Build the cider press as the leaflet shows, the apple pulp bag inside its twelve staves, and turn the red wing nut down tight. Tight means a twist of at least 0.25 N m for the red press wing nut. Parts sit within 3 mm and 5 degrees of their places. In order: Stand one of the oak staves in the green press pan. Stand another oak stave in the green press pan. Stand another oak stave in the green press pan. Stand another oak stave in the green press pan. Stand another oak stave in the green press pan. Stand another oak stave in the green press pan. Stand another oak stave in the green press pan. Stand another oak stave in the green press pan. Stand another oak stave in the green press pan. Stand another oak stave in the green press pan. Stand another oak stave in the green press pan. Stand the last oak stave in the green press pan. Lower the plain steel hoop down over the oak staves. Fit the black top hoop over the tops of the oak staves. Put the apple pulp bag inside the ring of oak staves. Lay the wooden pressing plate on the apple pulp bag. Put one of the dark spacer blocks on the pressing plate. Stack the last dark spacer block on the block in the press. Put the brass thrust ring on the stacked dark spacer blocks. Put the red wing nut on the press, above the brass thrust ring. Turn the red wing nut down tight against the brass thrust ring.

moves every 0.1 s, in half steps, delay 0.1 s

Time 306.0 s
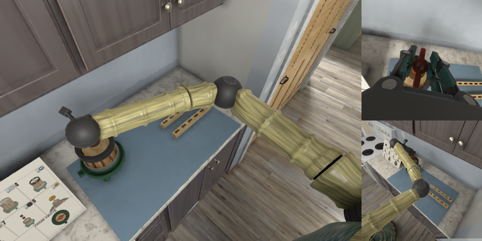C552 R410655365458566562583499556035e542631385

R502494497501536498500e457504463
R502494497501534498500
R502494497501528498500
R502494497501520498500
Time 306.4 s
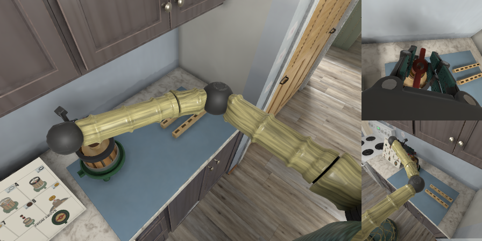C552 R410655365476566571594499533035e533631378

R502494497501512498500e486476489
R502494497501506498500
hold
hold
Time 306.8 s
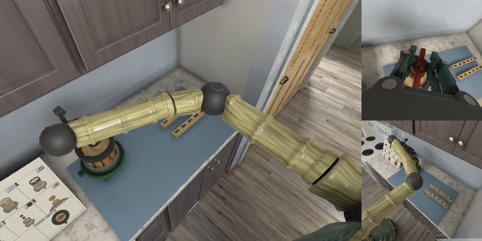C552 R410655365481566572597499526035e530629375

R502494497501500498540
R502494497501500498540
R500496496501500498540
R500500500500500500540
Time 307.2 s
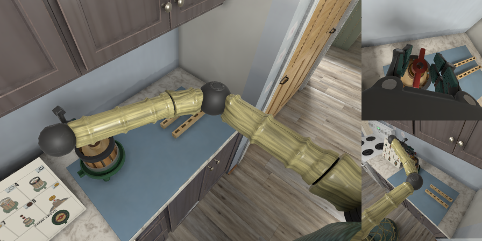C552 R411654365482566573597499525066e530628375

R499502502500500500531
hold
hold
R501498498
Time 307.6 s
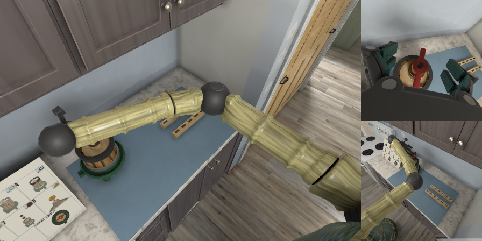C552 R411654365482566573597499525108e530628375

R501500503
R502502523502500501500
R505502544502500504500
R513502551502500504500
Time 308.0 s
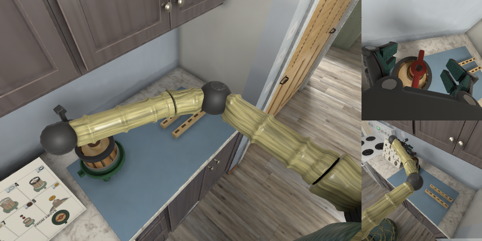C552 R411654368481565573597499525108e531628375

R520502543
R528500534
R535500527
R553500529500496500500
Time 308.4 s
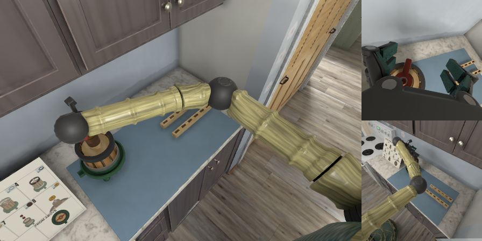C552 R416655377480565574597500526108e537628381

R567500528500494500500
R571500507500492500500
R563500479500492500500
R543502454499492497500
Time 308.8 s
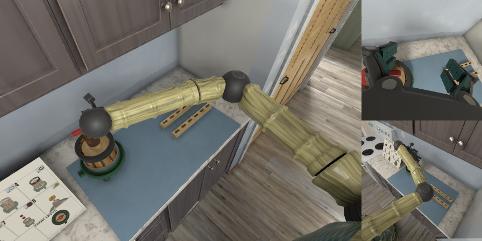C552 R429655380476564573595501531108e550629390

R521502440499490497500
R494502435501490498500
R472502440501492498500
R448502455499492497500
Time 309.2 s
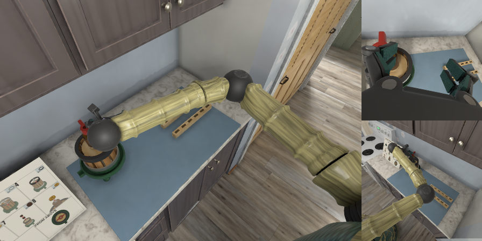C552 R432655368471564571593501537107e552629392

R432502473498490499500
R428500502500490500500
R435500528500490500500
R451500552500490500500
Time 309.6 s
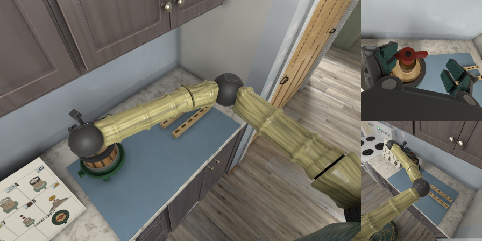C552 R420655364468565569591500542107e543628385

R469502568499490502500
R496502573501490503500
R522502571502490501500e555480537
R545502557500490500500e569480544
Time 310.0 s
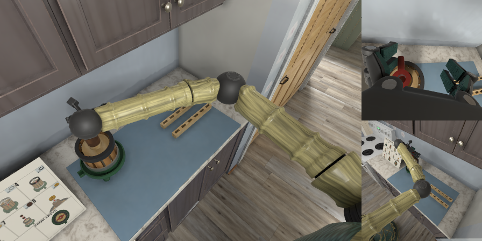C552 R413655377463565567587500549107e545627387

R560498536500490500500e574494544
R566500508500492500500e570504539
R563500483500492500500e554506530
R547504459500492500500e536504518
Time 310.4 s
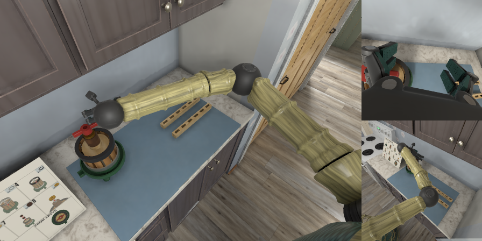C552 R426655384457564564583500555108e559625396

R528502442500490500500e515498507
R500506433499490497500e484506492
R473498438501492498500
R449502449501492498500
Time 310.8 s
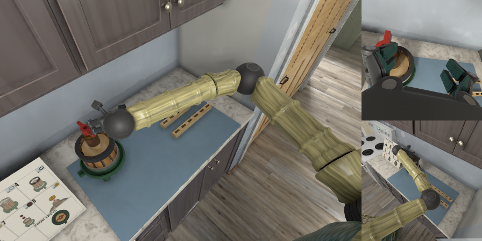C552 R430656372453564560579500561107e562626398

R435502468500490500500
R428500497500490500500
R431500523500490500500
R445500546500490500500
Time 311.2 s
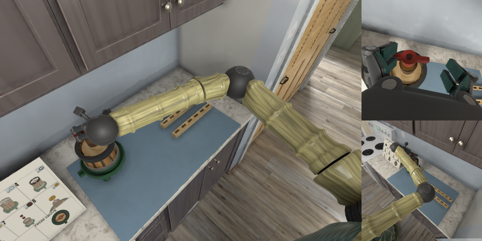C552 R418656367450564558576500565107e552625392

R462500564500490500500
R490500572499490502500e527512517
R515500569499490502500
R542500557500490500500
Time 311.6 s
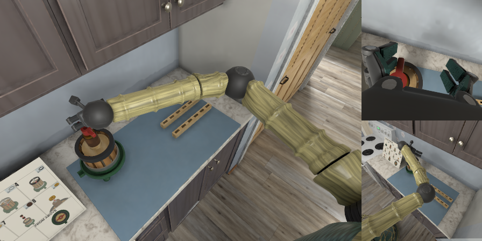C552 R410656381446565553570500571107e553626392

R557500541500492500500
R565502513500492500500
R562502487500490500500
R550502463500490500500
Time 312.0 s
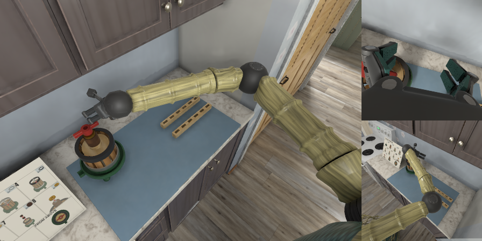C552 R422656386442565549565500576108e566626399

R532502442501490498500e521504508
R505504432501490498500e490508496
R482502434501492498500
R481500459500494500500
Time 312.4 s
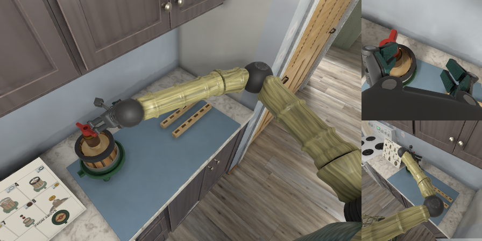C552 R426657375438564545559500580107e571627402

R494500484
R503500499500500500500
hold
R492500497
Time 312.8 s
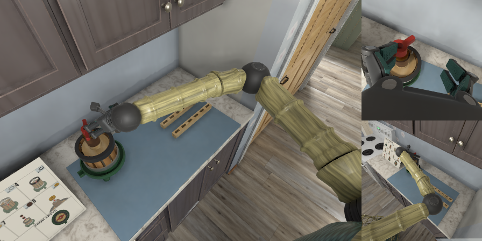C552 R425657372438564545558500581108e569627400

R467500484500496500500
R444500476500492500500
R429500493500490500500
R427502515500490500500
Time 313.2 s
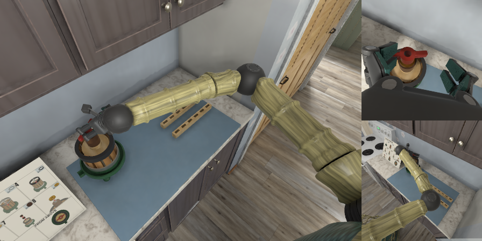C552 R417657368436564542555500584107e563627398

R439502540500492500500
R458502559500492500500e495508497
R485500569500490500500e518512509
R510500570502490501500
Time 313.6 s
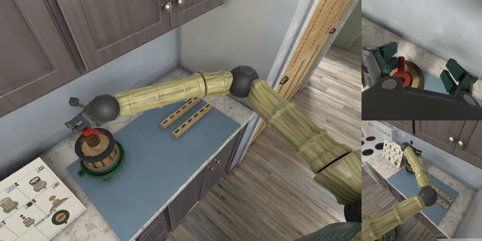C552 R406657376434565538550500586107e557627395

R535500560501490503500
R555500544500492500500
R565500517500492500500
R565500491502490501500
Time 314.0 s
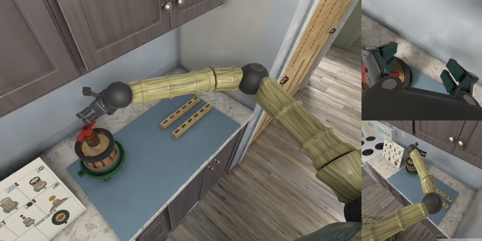C552 R413657389431565533543500590108e568628400

R554504463500490500500e548506518
R535502444501490498500e524504511
R508502432501490498500e496500500
R482500432501490498500e473498490
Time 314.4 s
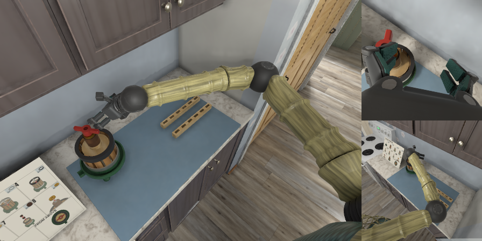C552 R423657380429564528537500593107e578629404

R458500440501490498500e456500484
R440500457500490500500e441500477
R429502486500492500500e442504475
R427502511500492500500
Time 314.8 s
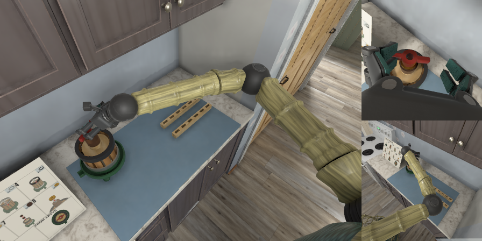C552 R413657369427564523530500595107e569628401

R437502536500490500500
R453500548500490500500
R476498537
R493498512
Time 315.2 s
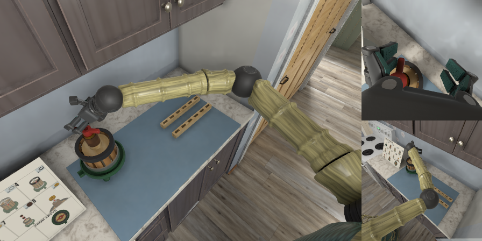C552 R401658377426565518524500597107e561628397

R502494482
R503490462502500501460
R501490453502500501460
R501492453500500500460
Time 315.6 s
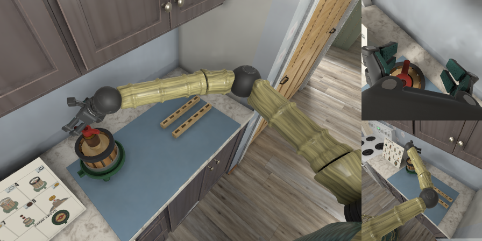C552 R401656372426564518523500597104e560628396

R499498468500500500460
R495502485500500500460
R494504494498500499475
R494504498
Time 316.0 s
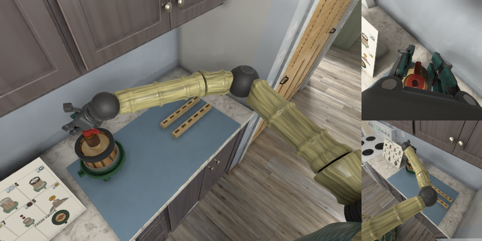C552 R400656367426564518524500597033e558627395

R496504500
hold
hold
R500498500502500501470
